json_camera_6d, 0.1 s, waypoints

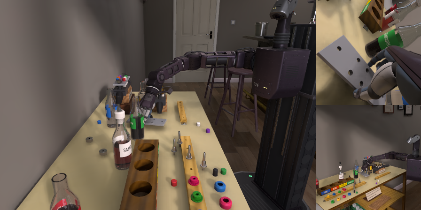R -52 66 995, -19 91 38, -26 33 -91, 37, tips 13 5 104, 13 71 106, 6 37 54, -9 35 48, -18 35 43. Base. Camera 1245, -1 -94 -35
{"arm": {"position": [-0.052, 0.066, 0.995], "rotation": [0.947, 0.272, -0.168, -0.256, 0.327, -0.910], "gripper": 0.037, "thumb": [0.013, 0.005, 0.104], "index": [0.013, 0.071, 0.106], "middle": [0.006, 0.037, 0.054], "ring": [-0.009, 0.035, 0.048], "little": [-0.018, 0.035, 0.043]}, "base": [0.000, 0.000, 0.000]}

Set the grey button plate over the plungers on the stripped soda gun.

{"arm": {"position": [-0.053, 0.022, 0.978], "rotation": [0.947, 0.275, -0.168, -0.256, 0.325, -0.911], "gripper": 0.022, "thumb": [0.013, 0.013, 0.104], "index": [0.013, 0.063, 0.105], "middle": [0.006, 0.037, 0.054], "ring": [-0.009, 0.035, 0.049], "little": [-0.018, 0.034, 0.044]}, "base": [0.000, 0.000, 0.000]}
